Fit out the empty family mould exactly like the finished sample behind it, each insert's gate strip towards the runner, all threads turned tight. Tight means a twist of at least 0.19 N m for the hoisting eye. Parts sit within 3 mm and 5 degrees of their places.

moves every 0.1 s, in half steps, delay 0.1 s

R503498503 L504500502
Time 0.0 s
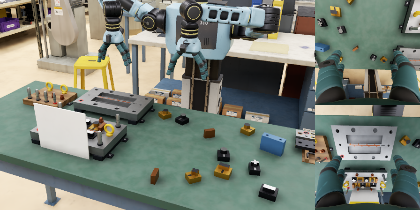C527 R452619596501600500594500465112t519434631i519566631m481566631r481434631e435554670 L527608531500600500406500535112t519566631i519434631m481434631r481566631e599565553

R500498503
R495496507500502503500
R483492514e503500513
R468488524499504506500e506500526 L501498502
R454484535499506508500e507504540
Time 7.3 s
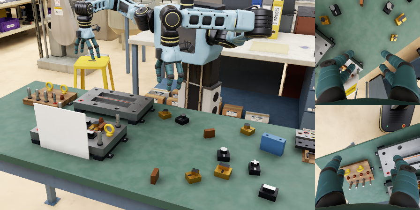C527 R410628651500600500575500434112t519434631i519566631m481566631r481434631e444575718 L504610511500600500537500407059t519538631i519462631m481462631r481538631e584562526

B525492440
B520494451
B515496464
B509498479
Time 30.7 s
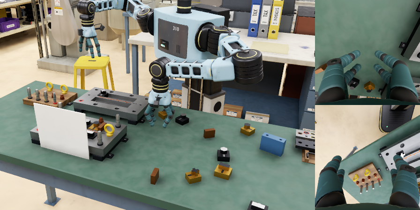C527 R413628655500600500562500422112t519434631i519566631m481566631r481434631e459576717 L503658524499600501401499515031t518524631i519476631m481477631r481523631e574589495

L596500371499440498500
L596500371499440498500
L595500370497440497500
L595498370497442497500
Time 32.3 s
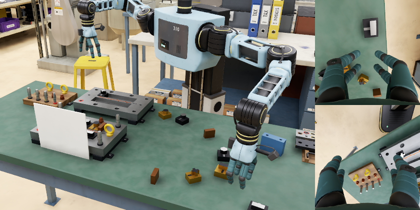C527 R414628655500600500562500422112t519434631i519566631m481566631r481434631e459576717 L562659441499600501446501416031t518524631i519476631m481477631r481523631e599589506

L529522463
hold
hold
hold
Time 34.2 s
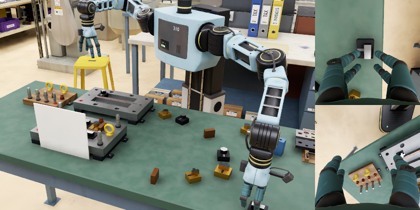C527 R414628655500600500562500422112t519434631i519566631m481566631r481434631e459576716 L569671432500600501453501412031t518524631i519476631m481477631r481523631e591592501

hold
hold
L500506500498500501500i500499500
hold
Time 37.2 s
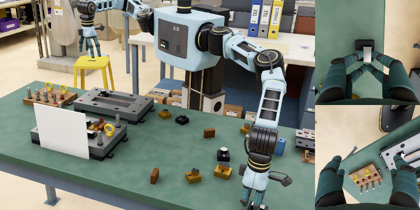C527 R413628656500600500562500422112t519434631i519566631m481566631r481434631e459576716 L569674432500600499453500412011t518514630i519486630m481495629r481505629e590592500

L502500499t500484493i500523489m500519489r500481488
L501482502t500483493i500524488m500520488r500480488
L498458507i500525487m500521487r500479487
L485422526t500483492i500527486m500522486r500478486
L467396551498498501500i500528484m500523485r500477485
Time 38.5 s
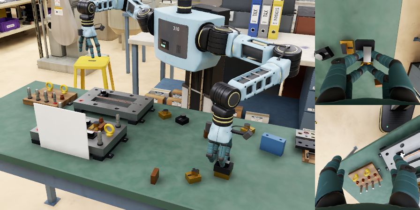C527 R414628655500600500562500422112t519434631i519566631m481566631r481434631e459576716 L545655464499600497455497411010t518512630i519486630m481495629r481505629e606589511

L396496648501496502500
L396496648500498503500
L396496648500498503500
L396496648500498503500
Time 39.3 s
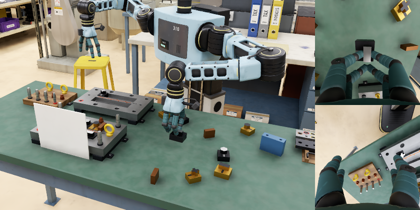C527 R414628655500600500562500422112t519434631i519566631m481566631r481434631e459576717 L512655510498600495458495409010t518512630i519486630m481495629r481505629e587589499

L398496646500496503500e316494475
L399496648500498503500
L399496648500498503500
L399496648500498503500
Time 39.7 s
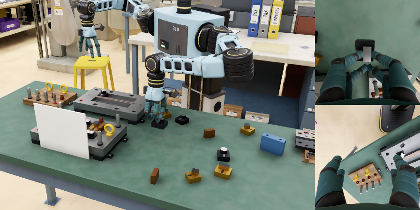C527 R413628655500600500562500422112t519434631i519566631m481566631r481434631e459576717 L493655535497600494460493409010t518512630i519486630m481495629r481505629e551588494

L396494648500496503500
L398496649
L398496649498498504500e337508598
L399496648498498504500t501485493i500528484e353504611
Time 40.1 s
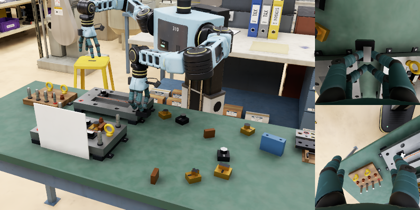C527 R413628655500600500562500422112t519434631i519566631m481566631r481434631e459576717 L478655555497600493461492408010t518512630i519486630m481495629r481505629e529590502

Re500496500 L402498643
L409504632500498503500
L429510605
L453518575
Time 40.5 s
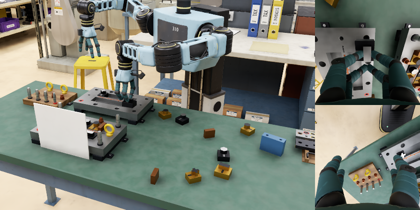C527 R413628655500600500562500422112t519434631i519566631m481566631r481434631e459575717 L460656580497600491463491408010t519512630i519486630m481495629r481505629e504591524

L475514542
hold
L498500507
hold
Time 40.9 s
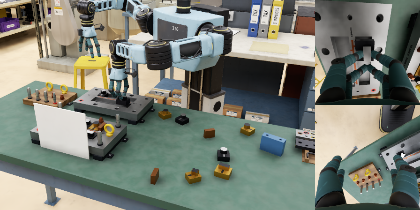C527 R413628655500600500562500422112t519434631i519566631m481566631r481434631e459575717 L456658587496600491463491408010t519512630i519486630m481495629r481505629e501592529

hold
hold
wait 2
L506496498
hold
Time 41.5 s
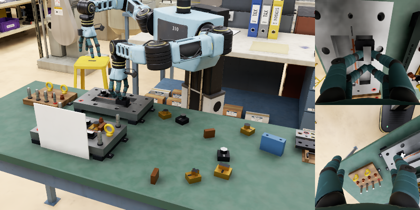C527 R413628655500600500562500422112t519434631i519566631m481566631r481434631e459575717 L455659588496600492463491408010t519512630i519486630m481495629r481505629e501593530

hold
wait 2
L504498499
L507500499503502497500
L510504500503504497500
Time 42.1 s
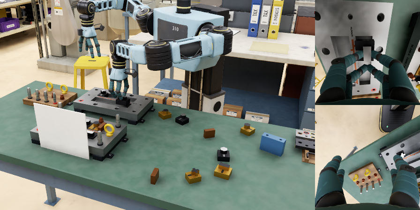C527 R413628655500600500562500422112t519434631i519566631m481566631r481434631e459575717 L456659587496600492463491408010t519512630i519486630m481495629r481505629e501593529

L510506500
L507506499t499485494i501528483
L506504501
L504502502502500499500
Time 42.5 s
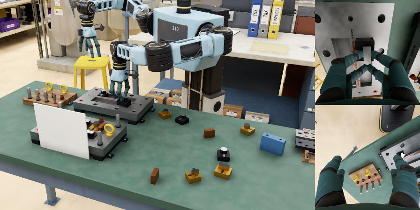C527 R413628655500600500562500422112t519434631i519566631m481566631r481434631e459575717 L457660587497600493461492408010t519512630i519486630m481495629r481505629e501593529

L503504500506500498500
L503506497509500495500i501526485m500521488r500479487
L502508496512500495500t500485493i501526485
L501508494512500495500t500485494i501526486m500520488r500480488
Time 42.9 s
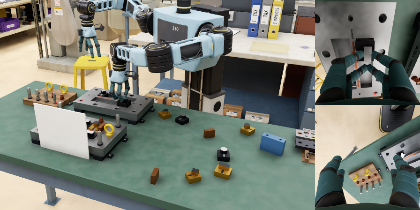C527 R413628655500600500562500422112t519434631i519566631m481566631r481434631e459575717 L457661587498600495461495408010t518513630i519487630m481495629r481505629e502594528

L502508496t500486494i501525486
L502508496506500498500i501525486
L503510497
L503508497
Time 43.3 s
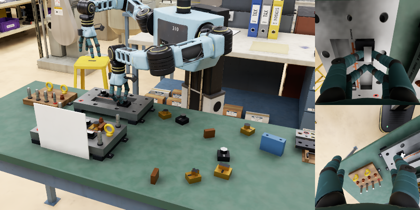C527 R413628655500600500562500422112t519434631i519566631m481566631r481434631e459575717 L457663587500600501461500408010t518513631i519487630m481495629r481505629e503596526

L504506499
L506504498
L507500496
L509498495
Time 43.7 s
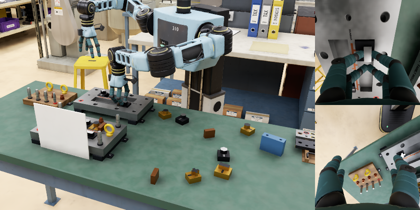C527 R413628655500600500562500422112t519434631i519566631m481566631r481434631e459575717 L457665587500600501461501408010t518513631i519487630m481495629r481505629e503597526

hold
hold
hold
L506500498t500492497i501516493m500512494r500488494
L506498498t500499500i500503499m500502499r500498499
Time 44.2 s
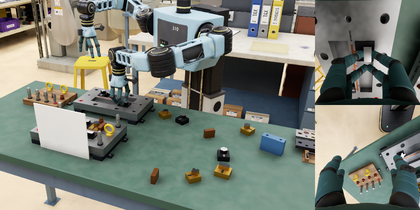C527 R413629655500600500562500422112t519434631i519566631m481566631r481434631e459575717 L457665586500600501461501408010t518513630i519487630m481495629r481505629e504597526

L504496499t500502500i500498500m500498500r500502500
L506492498t500504500i500497500m500496500r500504500
L506476495t500508500i500493500m500489501r500511501
L511462485500496500500t500511500i500487500m500485501r500515501
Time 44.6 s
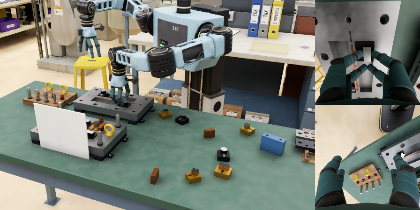C527 R413628655500600500562500422112t519434631i519566631m481566631r481434631e459575717 L458664586500600501461501408015t518515631i519484630m481492629r481507630e504597525

L530460455500488500500t500507500i500490500m500486501r500514501
L552464418500478500500i500496500
L572478386500470500500r500505500
L582488370500462500500
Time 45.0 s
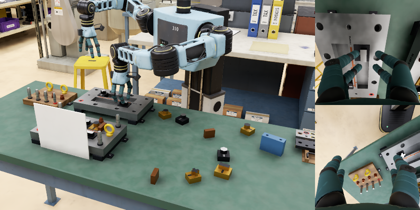C527 R413629655500600500562500422112t519434631i519566631m481566631r481434631e459575716 L461659581500600501466501406034t518525631i519474631m481478631r481522631e508594519

L587494363499456498500m500499500
L587498363499452498500
L585498365499448496500
L585500368499446496500
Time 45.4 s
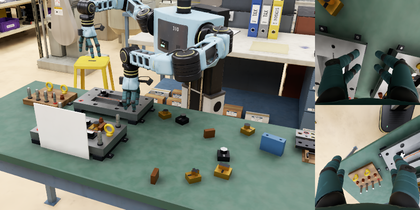C527 R413628655500600500562500422112t519434631i519566631m481566631r481434631e459575717 L473657560498600501488501401033t518524631i519475631m481476631r481524631e526593503

L585500368500444497500
L585500368499442498500
L585500368499442498500
L584500369497442497500
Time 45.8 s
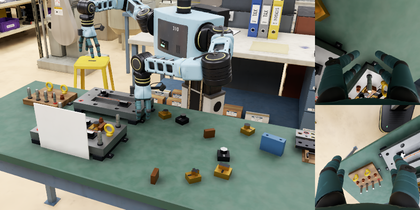C527 R413628655500600500562500422112t519434631i519566631m481566631r481434631e459575717 L486657539499600502518502402033t518524631i519475631m481476631r481524631e550592495

L584500369497442497500
L582500367497440497500
L584500366499440498500
L584500366499442498500
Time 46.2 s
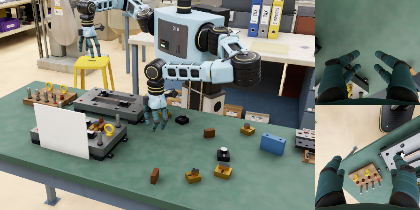C527 R413628655500600500562500422112t519434631i519566631m481566631r481434631e459575717 L499657518499600501548501412033t518524631i519475631m481476631r481524631e572591495

L584500366499444498500
L585502365499446498500
L587502363499450498500
L587502363499452498500
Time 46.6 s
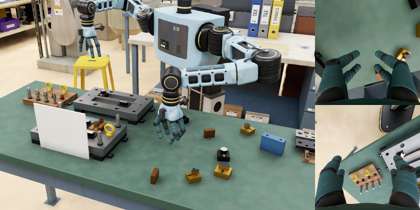C527 R414628655500600500562500422112t519434631i519566631m481566631r481434631e459575716 L512657496499600501573501431033t518524631i519475631m481476631r481524631e587590499

L585506368499458498500
L580514377497464497500
L563522404496472498500
L543528433497480500500
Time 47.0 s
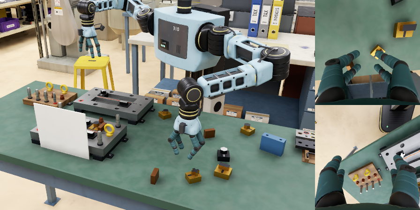C527 R414628655500600500562500422112t519434631i519566631m481566631r481434631e459575716 L525658475500600501587501451033t518524631i519475631m481476631r481524631e595589503

L525524464
L512514483
hold
hold
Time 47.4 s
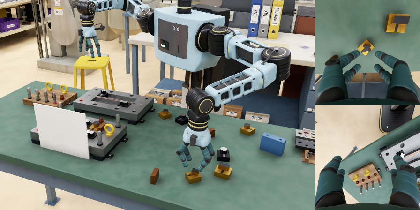C527 R414628655500600500562500422112t519434631i519566631m481566631r481434631e459575716 L530662466500600501591501458033t518524631i519475631m481476631r481524631e595590503

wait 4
L500500503
hold
hold
hold
L500514503
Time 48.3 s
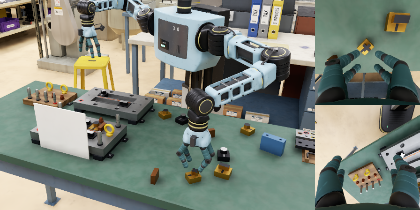C527 R414628655500600500562500422112t519434631i519566631m481566631r481434631e459575716 L530662466500600500591500458033t518524631i519475631m481476631r481524631e595590503

L498530504499500498500
L499548506
L499558506
L500552503
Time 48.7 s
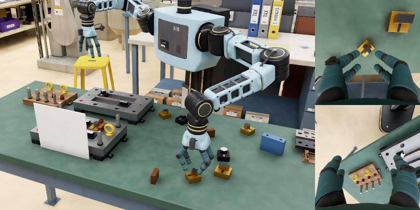C527 R414628655500600500562500422112t519434631i519566631m481566631r481434631e459575716 L530666466501600500591500458033t518524631i519475631m481476631r481524631e594591502

L501542502
L501524502
hold
Li500500501
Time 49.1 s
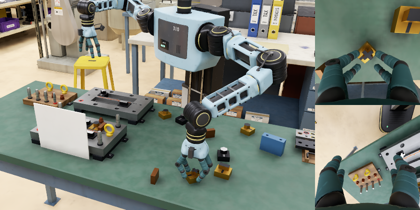C527 R414628655500600500562500422112t519434631i519566631m481566631r481434631e459575716 L529673467501600500591499458033t518524631i519476630m481476631r481524631e592592501

hold
hold
L504508499
L507510499i500498502
hold
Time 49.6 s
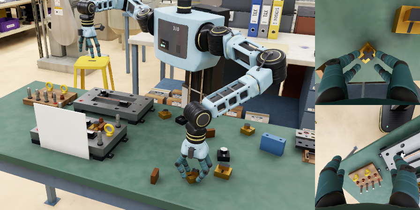C527 R413628655500600500562500422112t519434631i519566631m481566631r481434631e459575716 L529674467500600500591500458032t518524631i519476630m481476631r481524631e592592501

hold
Li500498502
hold
Li500498502
L504512499
Lt500489500i500510501m500511500r500489500
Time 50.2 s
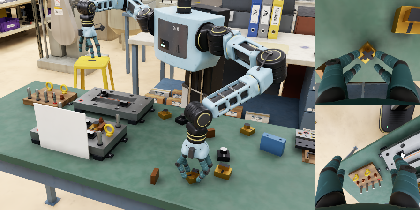C527 R413628655500600500562500422112t519434631i519566631m481566631r481434631e459575716 L529673467499600500591501459032t518524631i519476631m481476631r481524631e592592501

Li500511500
Lt500494500i500511500m500511500r500489500
Lt501501499i500512499m500504500r500496500
Li500506500m500504500r500496500
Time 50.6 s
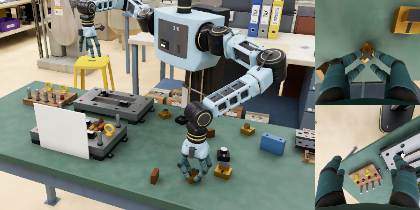C527 R414628656500600500562500422112t519434631i519566631m481566631r481434631e459575716 L530673467500600500591500458023t518521632i519482631m481486631r481514631e592592501

Lt501493498i500506498m500505498r500495498
Lt500490498i500507497m500507497r500493497
hold
Li500506498
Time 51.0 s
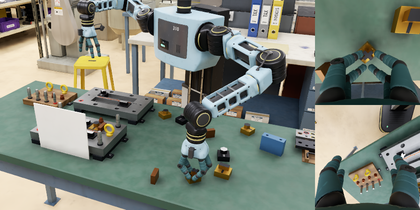C527 R413628656500600500562500422112t519434631i519566631m481566631r481434631e459575716 L530673467501600500591499459021t519522631i519484630m481492629r481508629e592592501

L503510500
Lm500501500
L503506500
L503494500498502501500
L501474502498506501500
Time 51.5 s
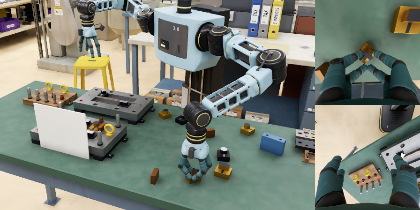C527 R413628655500600500562500422112t519434631i519566631m481566631r481434631e459575716 L530673467501600500591499459021t519521631i519484630m481493629r481507628e592592501

L495442509500514500500
L486406524500524500500t500495499i500507498m500503499r500497499
L470392551502536499500i500506498m500504499r500496499
L452400581502546499500t500496499i500506498m500505498r500495498
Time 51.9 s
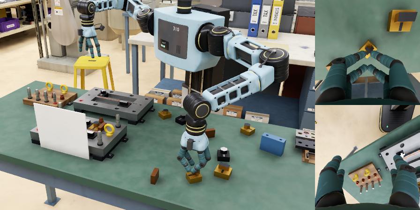C527 R414628655500600500562500422112t519434631i519566631m481566631r481434631e459575716 L528664468501600499587499451006t519513629i519490628m481493629r481507628e594591502

L438426601500550497500t500499502i500498503m500496503r500504503
L451456582500540497500
L471480550t500499500i500500501m500503500r500498500
Lt500489494i500517492m500518491r500482491
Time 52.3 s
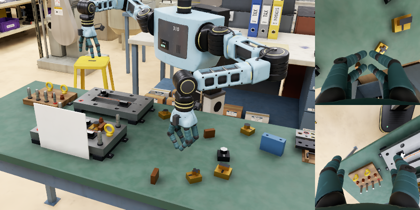C527 R413628655500600500562500422112t519434631i519566631m481566631r481434631e459575716 L520653482502600499573498432005t519511631i519490630m481491631r481509630e593590502

Lt500499501i500499501m500498501r500501501
Lt500502502m500495501
hold
Lt500503500i500495501m500496500r500504500
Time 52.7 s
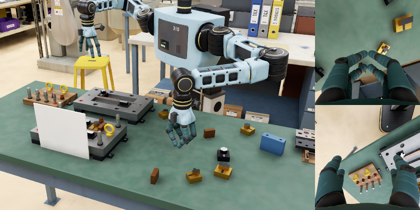C527 R414628655500600500562500422112t519434631i519566631m481566631r481434631e459575716 L519653483502600499571498430003t519510631i519491631m481490631r481509631e592590501

L506500495500498500500t500514500i500485500m500485500r500515500
L514500483500494500500t500514500r500515500
L531500462500484500500
L544500440500472503500
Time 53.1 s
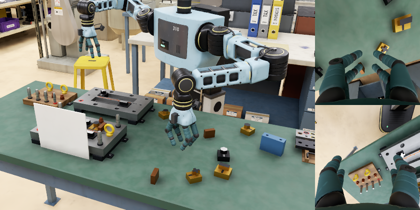C527 R413628655500600500562500422112t519434631i519566631m481566631r481434631e459575716 L520653482502600499573498431027t519522631i519479631m481479631r481521631e592589501

L554514427500462503500
L555534426500456503500i500499500
L544548440500460503500
L529552463500470503500
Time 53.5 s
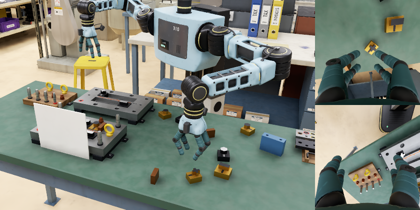C527 R414628655500600500562500422112t519434631i519566631m481566631r481434631e459575717 L528656470501600500585500447032t519524631i519476631m481476631r481525631e595589503

L514540483498482501500
hold
hold
hold
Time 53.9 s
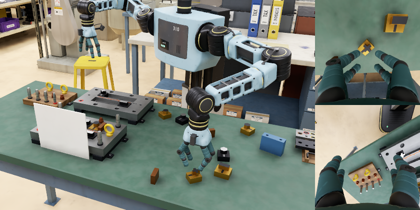C527 R414628655500600500562500422112t519434631i519566631m481566631r481434631e459575716 L530662467500600500590500456032t519524631i519476631m481475631r481525631e595590503

hold
L501516502
L500534500
L500552500
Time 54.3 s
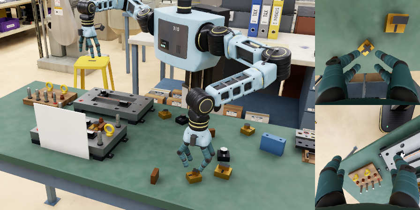C527 R414628655500600500562500422112t519434631i519566631m481566631r481434631e459575716 L530663467500600500590500456032t519524631i519476631m481475631r481525631e595590503

L500560500
L500554500
L501544502
L501526502
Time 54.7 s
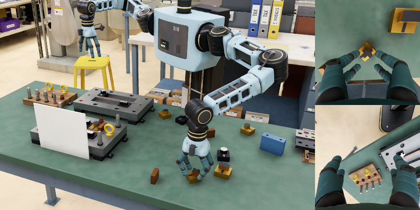C527 R413628655500600500562500422112t519434631i519566631m481566631r481434631e459575716 L530672467500600500590500457032t519524631i519476631m481475631r481525631e593592502

L501512502498498501500
hold
Li500498501
hold
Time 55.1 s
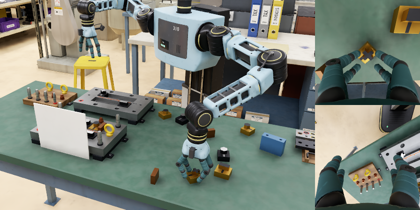C527 R413628655500600500562500422112t519434631i519566631m481566631r481434631e459575716 L530674467500600500590500457031t519524631i519477630m481475631r481525631e593592502

Li500497502
hold
L504510499i500496502
L504512499i500496502
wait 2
Li500495503
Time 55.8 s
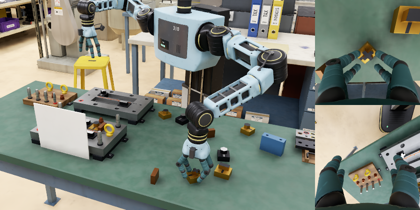C527 R413628656500600500562500422112t519434631i519566631m481566631r481434631e459575716 L530674467499600500590501457031t519524631i519477630m481475631r481525631e593592502

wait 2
Lt500488500i500509501m500511500r500488500
Li500511501
Lt500496500i500511500m500511500r500488500
Lt500501498i500512499m500504500
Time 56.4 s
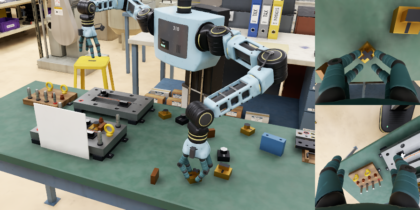C527 R414628656500600500562500422112t519434631i519566631m481566631r481434631e459575716 L530673467499600500590501457027t518522633i519479632m481484631r481516631e593592502

Lt500501498i500507499m500504500r500496500
Li500506499m500503500
Li500506500
Lt500499500i500505500
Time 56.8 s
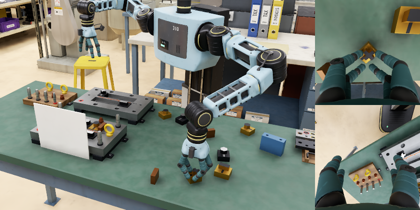C527 R413629656500600500562500422112t519434631i519566631m481566631r481434631e459575716 L530673467499600500590501457025t518524631i519483631m481488631r481511631e593592502

Lt500500501
hold
Lt500496499i500505498m500505498r500493497
Lt500494498i500508497m500508497r500491496
Lt500493497i500508497r500491496
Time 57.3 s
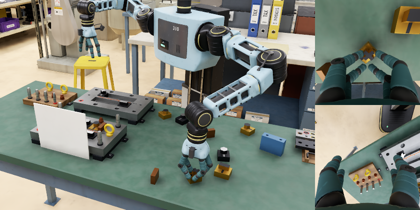C527 R413629656500600500562500422112t519434631i519566631m481566631r481434631e459575716 L530674467499600500590501457023t518524631i519485630m481491630r481508630e593592502

L506510498t500492498i500509498m500507497r500493497
Lt500492498i500510498m500508497r500492497
L504506499t500491498i500511497m500509496r500491496
L504494499499504498500t500490497i500513496m500510495r500490495
L503474500499508498500
L498442510499516498500t500488497i500515495m500512494r500488494
